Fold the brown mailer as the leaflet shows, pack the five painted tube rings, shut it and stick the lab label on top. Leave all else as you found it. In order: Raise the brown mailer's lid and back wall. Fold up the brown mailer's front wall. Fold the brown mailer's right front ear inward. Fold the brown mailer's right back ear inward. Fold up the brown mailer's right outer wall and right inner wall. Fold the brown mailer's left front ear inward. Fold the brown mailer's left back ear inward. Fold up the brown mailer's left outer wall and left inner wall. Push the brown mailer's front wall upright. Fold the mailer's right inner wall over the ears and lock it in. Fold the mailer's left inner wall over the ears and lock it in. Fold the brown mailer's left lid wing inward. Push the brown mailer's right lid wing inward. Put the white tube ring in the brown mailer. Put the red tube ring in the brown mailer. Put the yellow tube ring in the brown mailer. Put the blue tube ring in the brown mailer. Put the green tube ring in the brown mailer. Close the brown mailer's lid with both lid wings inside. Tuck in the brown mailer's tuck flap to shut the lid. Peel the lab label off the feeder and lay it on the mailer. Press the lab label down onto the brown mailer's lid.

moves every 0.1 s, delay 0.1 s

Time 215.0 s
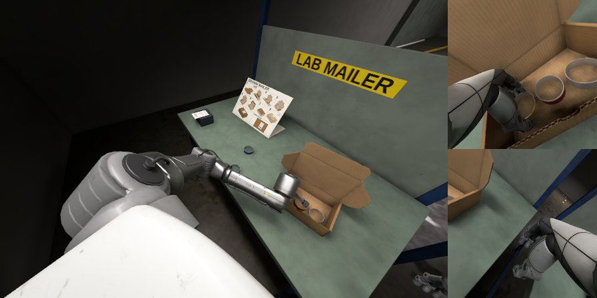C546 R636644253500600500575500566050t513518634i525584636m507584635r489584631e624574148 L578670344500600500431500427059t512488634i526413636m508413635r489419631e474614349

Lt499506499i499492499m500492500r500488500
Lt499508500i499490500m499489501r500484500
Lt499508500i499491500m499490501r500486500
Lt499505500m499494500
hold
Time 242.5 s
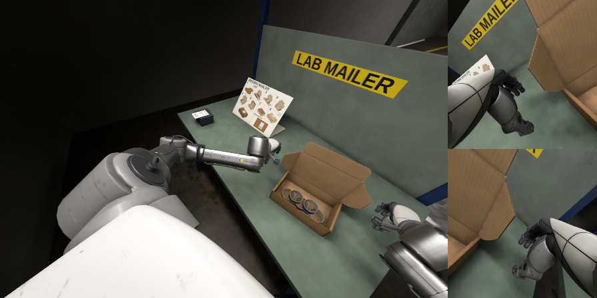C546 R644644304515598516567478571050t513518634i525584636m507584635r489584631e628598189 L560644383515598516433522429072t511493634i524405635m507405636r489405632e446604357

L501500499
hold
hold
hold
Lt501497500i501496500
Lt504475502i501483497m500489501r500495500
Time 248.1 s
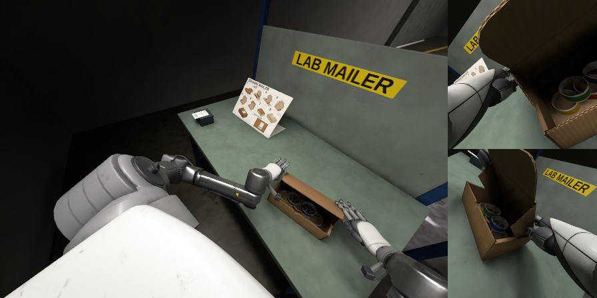C546 R615658296502598521506479598041t530604602i528657602m505666610r481657605e634583181 L560652358517597518433524430040t530396602i529345604m505334610r481344606e448615348

R501506492487492501500t500501499i501499502 L525473507487500513500i500500501
R500507493487495501500 L530475499487500513500
R499506495489497500500i503496506 L535481493487500513500
Ri503495507m500498502 L541490486488500511500e561485504
Ri502494508 L545497481490501510500
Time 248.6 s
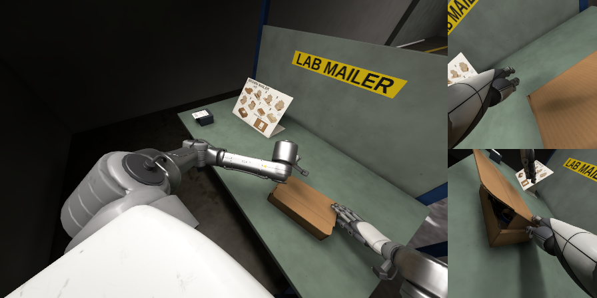C546 R615660292500600506498494600043t530605601i529659599m505668607r481657605e639571189 L576642356495600494432492427040t530396601i529345605m505334610r481344606e474606356

Ri502494508m500496504 L546500480491501509500
Ri502493508m500496505 L543500480492500508500
L538500483493500506500
Ri501494506 L526500488495500504500
R498503499i500493507m499496505 L512500495
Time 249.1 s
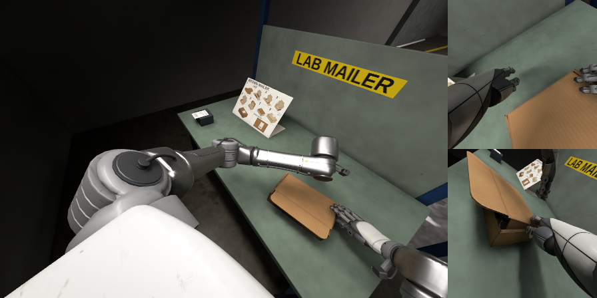C546 R615660293499600506498494600041t530605601i530657602m505667608r481657605e639571189 L596643346480596480434472431040t530396601i529345605m505334610r481344606e500601350

Ri500492509 L501499499
Rm499495505
Ri500493508
Ri500493507
Rm499496504
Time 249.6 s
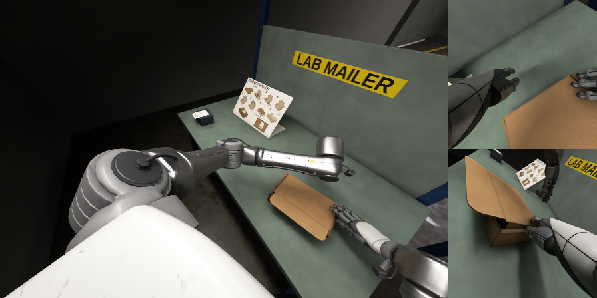C546 R615660292500600506497494600039t530605601i530654605m505666610r481657605e639571189 L597643346481596480434472431040t530396601i529345605m505334610r481344606e501601349

Rm499496505 L498499500
hold
Ri499495505
hold
Rm500496504
hold
Ri499496505 L499499500t498509510i499505506m500503503
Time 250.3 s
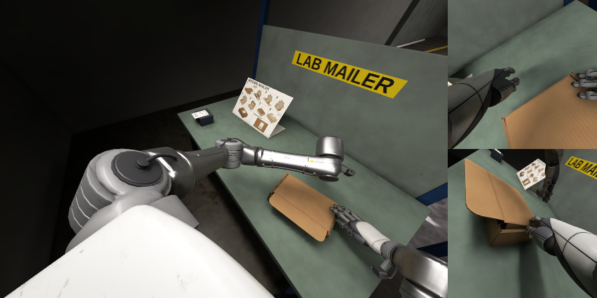C546 R615660292500600506497494600038t530605601i529653606m504665610r481657605e639571189 L596643346481596480434472430040t530396601i529345605m505334610r481344606e501601349

Ri499496504 Lt491539528i498517516m501514512r502506506
Ri499497504 Lt484576535i497532525m501530521r504519516
Ri499497503 Lt482597521i497532521m501539518r506527519
Rm501497504 Li498521512m501533513r505529517
Ri499497503 Lt493543495i499513505m501520505r503524510
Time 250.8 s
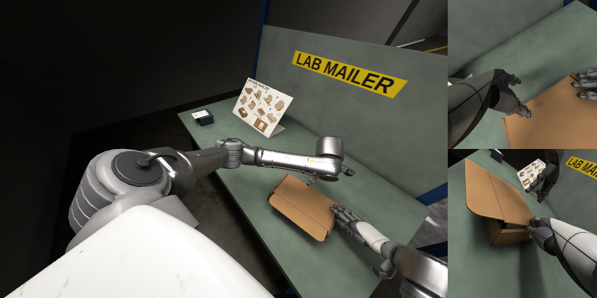C546 R615660292500600506497494600039t530605601i529654606m504666610r481657605e639571189 L596643346481596480434472430098t511493637i525381632m506376634r487372626e501601349

Lm500511502r502515505
Ri499497503
Rm501497504 L498501499
Ri499498503 L495510495
Rm501495505 L491520491
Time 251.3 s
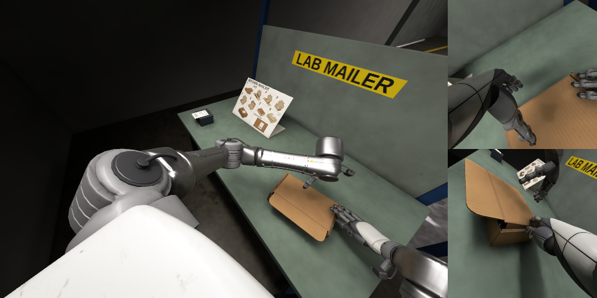C546 R615660292500600506497494600040t530605601i529654605m505666610r481657605e639571189 L596644346481596480434472430104t509510633i525388634m506387636r489386631e500602349

Ri499498502m500493507 L488526489e490512496
Ri499498502m500494506 L488527489500501500500
Rm501497503 L490524491501501499500
R498500499m501497503 L493519493502500498500
R497488499497500500500i499499501 L495511495502500498500
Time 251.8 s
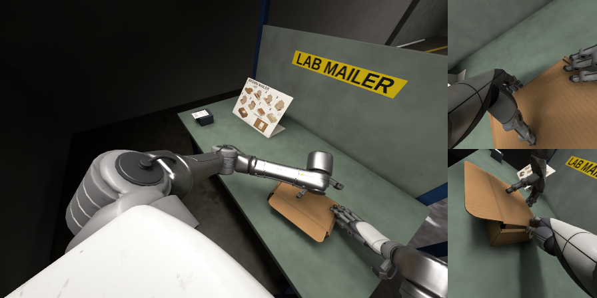C546 R615661292500600505497495600038t530605601i528653607m505665611r481657605e639571190 L591657341482597482433474431104t509510633i525388634m506387636r489386631e495608346

R494475498497498500500i500501498m500497503
R483474492496493499500i501502497m500500499
R471481486495488498500m499502497
R465487484494486498500m500503497
R465489484493486498500
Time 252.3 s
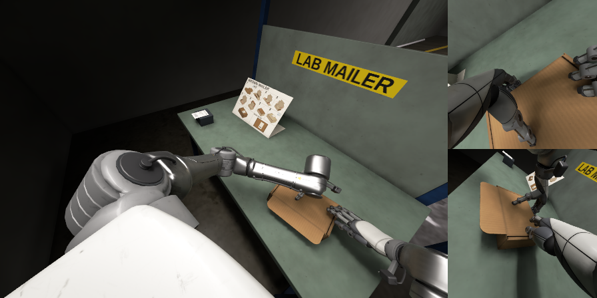C546 R605651287502600498483502599039t530605601i529655604m505665610r481657605e641559192 L591658340482597482433475431104t509511633i525388634m506387636r489386631e495609346

R464489485493486499500e503476524 L498502500
R464489487493486499500e503475525 Lt500499500
R465490488493485498500e501480529
R465491491493485498500
R468495500493484498500 Lt500498501
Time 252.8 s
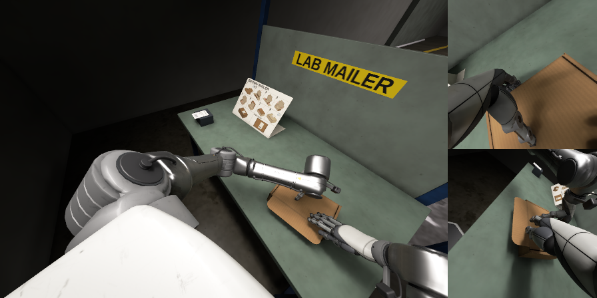C546 R588646280507599488459514590039t530605601i529655604m505665610r481657605e642549203 L591658340482597482433474431104t509511632i525388634m506387636r489386631e495609346

R472499510493483497500 Lt500497501
R477504519493483496500
R480507525494483496500 Lt500497501
R482511526495485497500 Lt501496501
R483514522496487497500
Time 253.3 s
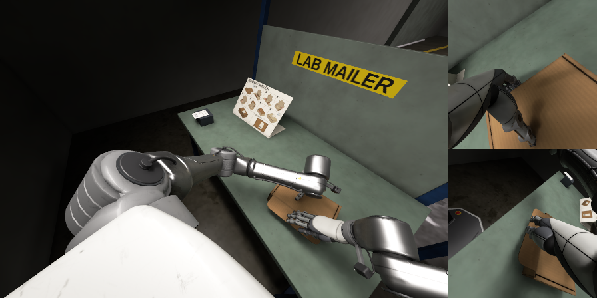C546 R577649288518596480436527572039t530605601i529655604m505665610r481657605e637542232 L591658340482597482433474431104t509511633i525388634m506387636r489386631e495609346

R487520511498492498500 L498501499t501495501
R492524501
R495526494 Lt501494502
R495526493499500500500m501499502
R494525493 Lt501494502
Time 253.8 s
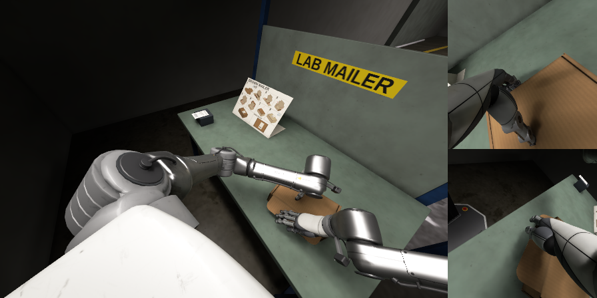C546 R574659291520596481431527567040t530605601i529655604m505667609r480660601e634549239 L591658340482597482433474431104t509510633i525388634m506387636r489386631e495609346

R492523492m500499501e495519507 Lt501494501
R491517490
R492511489r498495507 L499502500500500499500
R499503497r497494507 L500500501498500502500t501494501
R507497507r497495506 L501498502495500505500t501495501
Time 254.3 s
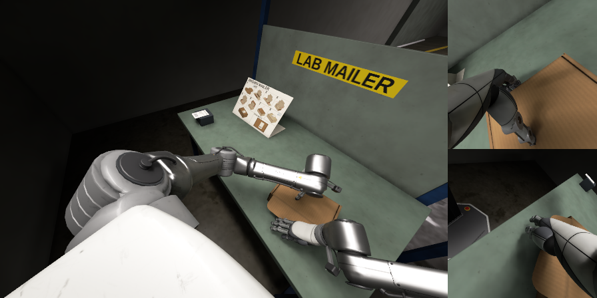C546 R570666287520596480431528566039t530605601i529655604m505665610r483657605e634559238 L591657340480596480433472431104t509509633i525388634m506387636r489386631e496608346

R511493512r496496504 L502495504492500508500t500497501
R511491511r495497502 L502494504490500509500t500501500i500501501
R511487510r494498502 L502493503490500510500t499504500i500503502
R511484510r493500499 L502494502489500510500i500506502m500506501r500502501
R510484510r490501498 L502494502489500511500r499503501
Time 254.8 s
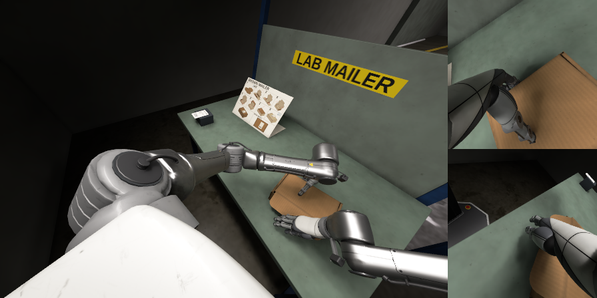C546 R575662292521596480429529564039t530605601i529655604m505665610r488653609e633550242 L593655342466587465439451437104t509509633i525383633m506382634r489384631e505602346

R510484510r488501498 L502494502489500511500t500501500i499508503m500508501r499504501
R510483510r490503498 L502495502490500510500i499508503m500509501
R509483509r490502498 L502495502491500509500i500508502r500504501
R508483508r491501499 L501495501493500507500i500507502m500508501
R508483508 L500496500495500505500i500506502r501500500
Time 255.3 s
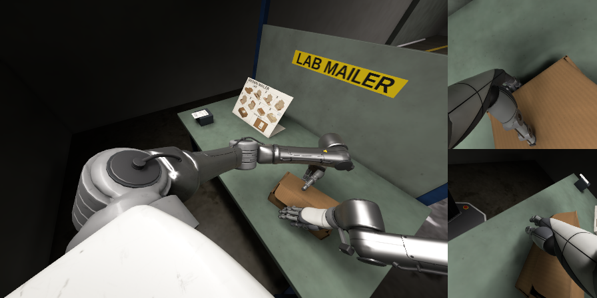C546 R579654296521596480430529565039t530605601i529655604m505665610r480656606e631539244 L594652344453574451449432447104t509510633i525388635m506387635r488389632e515594343

R509486509r493500499 L499497499r500498500
R509490510r494500499
R507494507r495501498 L496500498502500498500
Re497494504 L495502496505500495500t500497501i500502500m500502501
R500498500 L493503495508500492500t501496501m500501501
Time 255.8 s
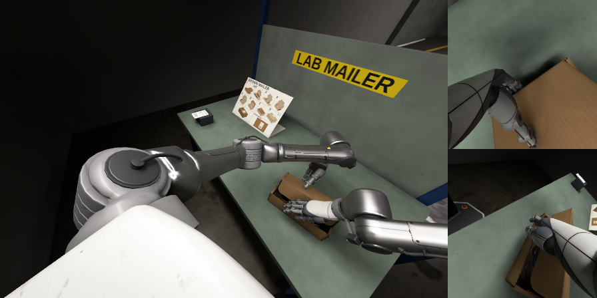C546 R582651299521595479430530565039t530605601i529655604m505665610r479656606e629532247 L594652343453574452449433446104t508513632i525392636m506391636r488387632e515594343

R497497499r497501498 L492504493509500491500t501495502m500500501
R496498497 L492506493510500490500i500498499m500497500
R496498497 L493506493510500489500t501495502i500497499m500496499
R496498496r497502497 L493507493511500489500t501494502i500495498
R496498496r496502498 L493508493511500490500i500494498e478514503
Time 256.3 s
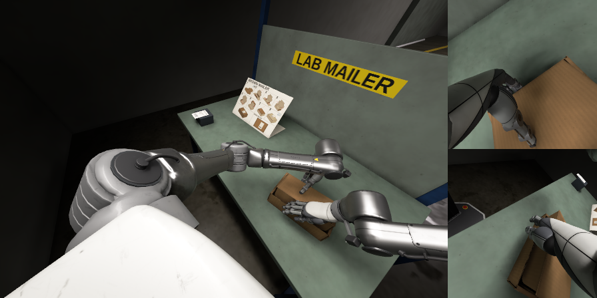C546 R581651298521595479430530565039t530605601i529655604m505665610r482655606e630533246 L593654342467588466439453436104t509510633i525393636m506388636r488387632e504602346

R495498495 L493509494511500489500i500494498e479513503
R494497493r495501498 L493509494511500489500i500494498
R490495489 L494507494510500490500i500494498
R487495487501501500500r501500500 L495506495508500491500t500499500i500496499
R490496490r504500501 L497504497505500495500t500501500i500498500
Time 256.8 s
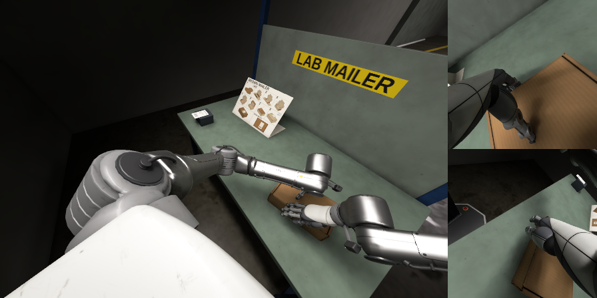C546 R577649294521596480431529566039t530605601i529655604m505665610r477657603e632536242 L591658340483597483433476430103t509507634i524387635m506387635r488387632e494609346

Rr504499502 L498502498502500498500
Lt500502500i500501501
hold
R499498498 L499500500t500498500i500502500m500502500r500502500
R501491489 L502491503t501494500i500505501m500505500r500505500
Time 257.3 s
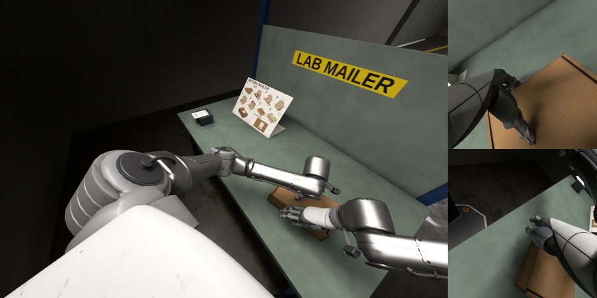C546 R576648293521596480431529567039t530605601i529655604m505665610r481656605e633536241 L591658340484597484432477430104t509508633i524388635m506388635r488387632e494609346

R506485479500501500500 L505479506t501491500i500508501m500508500r500508500
R515485471501505501500 L504466505502500497500t501492500i500509500m500510500r500510500
R522489466502510501500 L500461502504500496500i501510500m500511500r500510500
R527493465502513501500 L493469497508500493500i501510500m500511500r500511500
R528496466502514501500 L487479493511500490500t500498498i500510500m500511500r500511500
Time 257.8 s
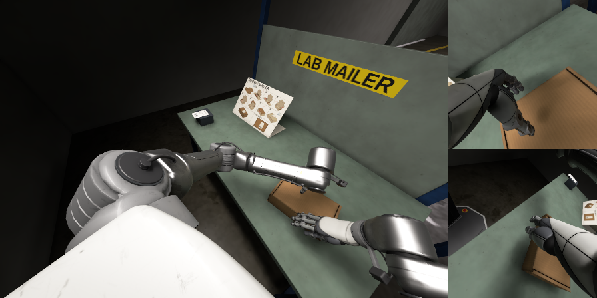C546 R585642279517596480440526575039t530605601i529655604m505665610r481656605e640534219 L592643342490599490431486429079t511498634i525403636m506403635r488402632e493605349

R526497468503513502500 L483489491512501488500t501494500i500511500m500510500r500511500e477508503
R526496469503513501500 L482494490513501488500t501491500i500511500m500510500r500510500e476510501
R526496469502514501500 L481497490513500488500t502490500i500511500m500511500r500510500e476512498
R526497470502514501500 L482499489513500487500t502490500i500510500m500511500r500511500
R526497471503513501500 L482500490513501487500t502489500i500506500m500506500r500506500
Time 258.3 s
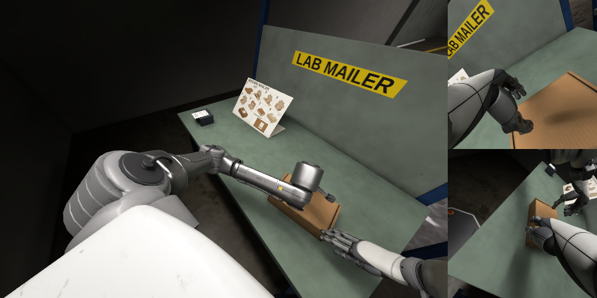C546 R599641263510598482459520589039t530605601i529655604m505665610r481656605e641535188 L585640338513598513431518430049t513486634i525421636m506420635r489420632e481611349

R525496472503513501500 L482500490512501487500t502489501i500506500m500505500r500505500
R525496472502514501500 L481500490512500487500t502490500m500504500r500503500
R524496473502514502500 L481500490513500487500t500493499i499507499m500504499e478511494
R522496477502512501500 L482501490513500488500t502476493i498515495m500509497
R517497482502509501500 L483501490513501488500t500499500i500499500m501500500
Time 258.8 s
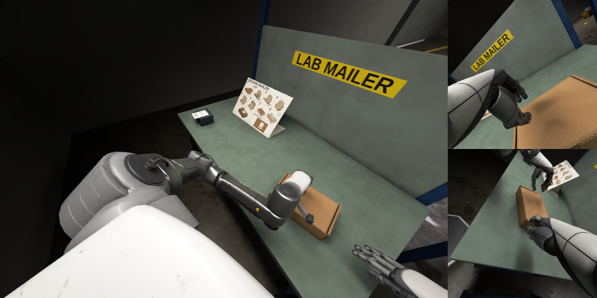C546 R611639251503599485480515597039t530605601i529655604m505665610r481656605e636533168 L578639335532589532437546437028t515472633i524429635m506427635r489425632e471617347

R509498490501505500500 L482501491513501487500t500497499i500499500m500501500
L482501491513500487500t498510503i501491502m500496501
R499499500 L482502491513500487500i501496501m500498501e484506494
L483502491513501487500e486504495
L483502491512501488500e487503495
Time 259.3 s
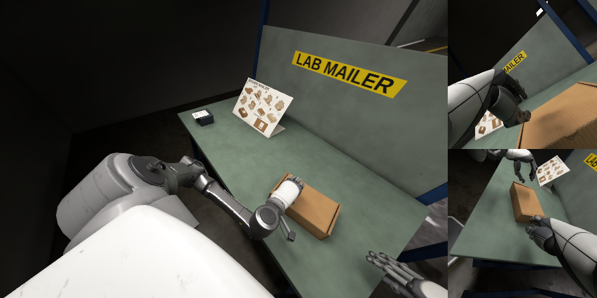C546 R615639247502599486486514598039t530605601i529655604m505665610r481656605e633532161 L569638330553568552452574453029t515472634i525426635m507427635r489425632e459621343

L485501491511500489500e491503495
L491501494507500493500e496502498
L496501498e499501500
Le500500501
hold
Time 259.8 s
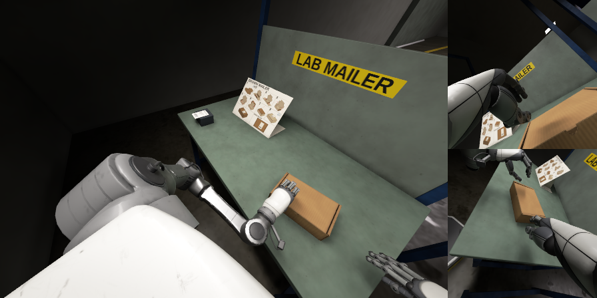C546 R615639247502599486486514598039t530605601i529655604m505665610r481656605e633532161 L566638328559556558460583461029t515472634i525426635m507426635r489425632e456623341

L499499500
hold
R498499500
R497499501 L498499500
hold
hold
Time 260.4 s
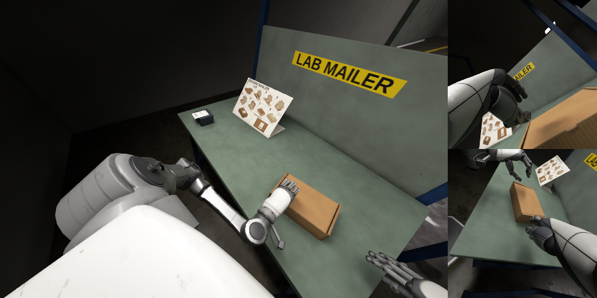C546 R615639247502599486486514598039t530605601i529655604m505665610r481656605e633532161 L566638328559556558460583461029t515472634i525426635m507426635r489425632e456622341

hold
B500501500
B500504499
B500509498
B499515498
B499520497
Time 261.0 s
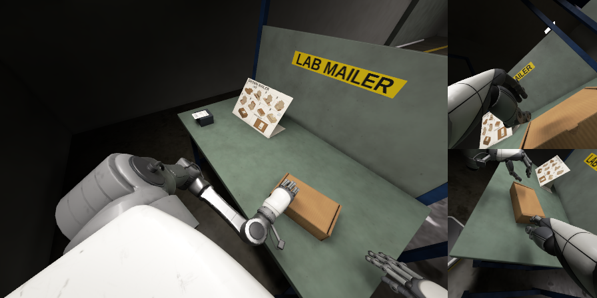C546 R614639248502599486486514598039t530605601i529655604m505665610r481656605e632532163 L565638329559556558460583461029t515472634i525426635m507426635r489425632e455622343

B499525496
B499529496
B499534495
B499539494
B499543493
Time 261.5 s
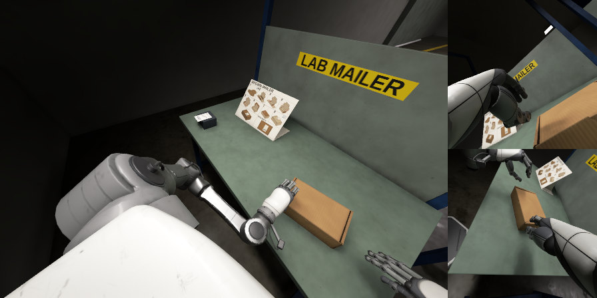C546 R615639248502599486486514598039t530605601i529655604m505665610r481656605e631532163 L565638328559556558460583461029t515472634i525426635m507426635r489425632e454622343

B498547493
B498551492
B498555492
B498559491
B498562490
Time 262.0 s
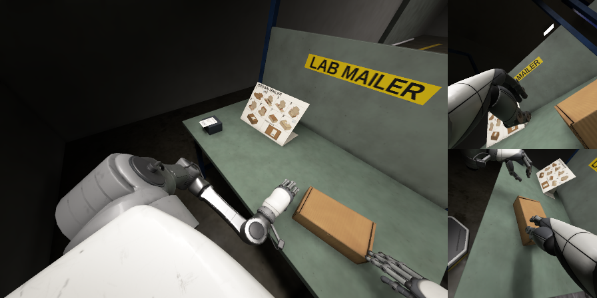C546 R615639248502599486486514598039t530605601i529655604m505665610r481656605e631532164 L565638328559556558460583461029t515472634i525426635m507426635r489425632e454622344

B498565490
R499499500 B498568490
B498570489
B498573489
B498575489
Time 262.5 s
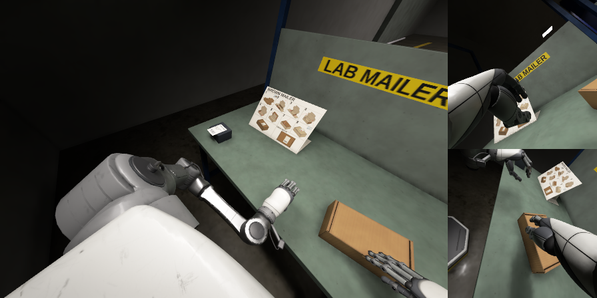C546 R615639248502599486486514598039t530605601i529655604m505665610r481656605e630532164 L565638328559556558460583461029t515472634i525426635m507426635r489425632e454622344

B498576488
B498576488
B498578488
B497578488
B497578488
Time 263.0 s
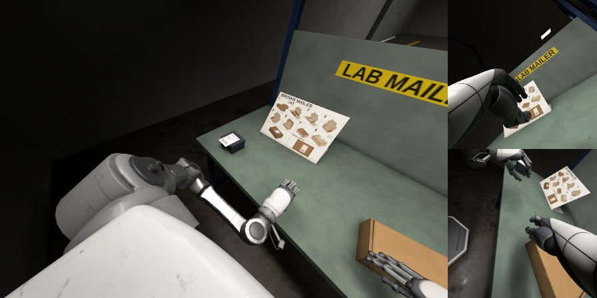C546 R615639247502599486486514598039t530605601i529655604m505665610r481656605e630532164 L566638328559556558460583461029t515472634i525426635m507426635r489425632e454622344

B498579488
B498578488
B498577488
B498575488
B498574488
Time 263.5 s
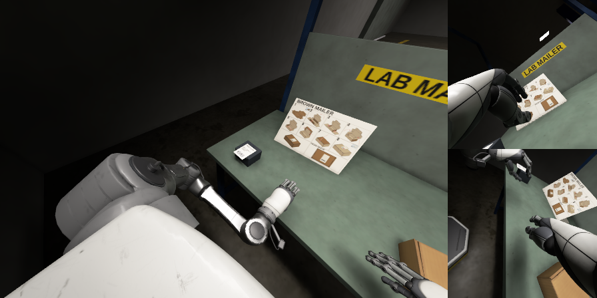C546 R615639247502599486486514598039t530605601i529655604m505665610r481656605e631532163 L566638328559556558460583461029t515472634i525426635m507426635r489425632e454622344

B498573489
B498571490
B498568490
B498565490
B498562490
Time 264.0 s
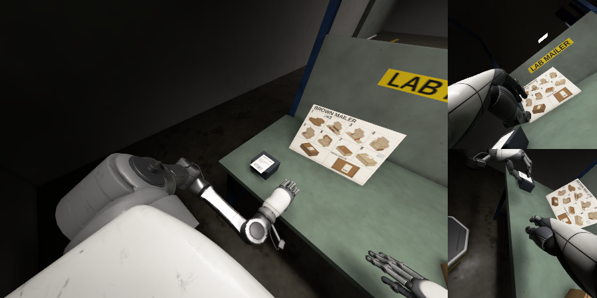C546 R615639247502599486486514598039t530605601i529655604m505665610r481656605e631532163 L566638328559556558460583461029t515472634i525426635m507426635r489425632e455622343

B498559491
B498555491
B498551492
B498547493
B499543494
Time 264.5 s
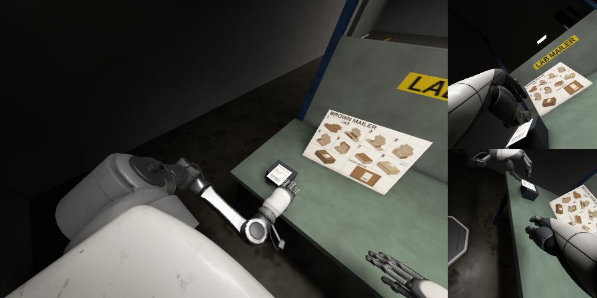C546 R615639247502599486486514598039t530605601i529655604m505665610r481656605e634532161 L566638328559556558460583461029t515472634i525426635m507426635r489425632e457622341

B499539494
B499535494
B499530495
B499524496
B499519497
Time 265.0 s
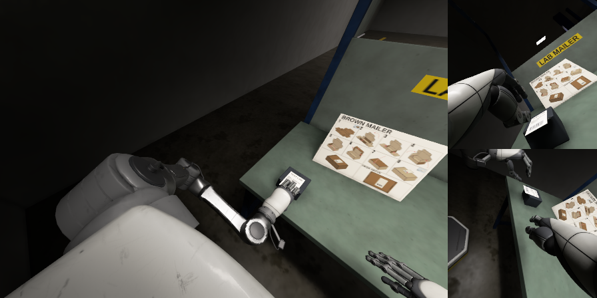C546 R615639247502599486486514598039t530605601i529655604m505665610r481656605e633532161 L566638328559556558460583461029t515472634i525426635m507426635r489425632e456622342

B499515498
B500510499
hold
hold
hold
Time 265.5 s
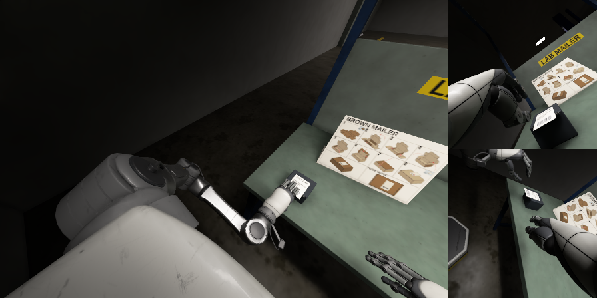C546 R615639247502599486486514598039t530605601i529655604m505665610r481656605e634532161 L566638328559556558460583461029t515472634i525426635m507426635r489425632e457622341

hold
hold
hold
hold
hold
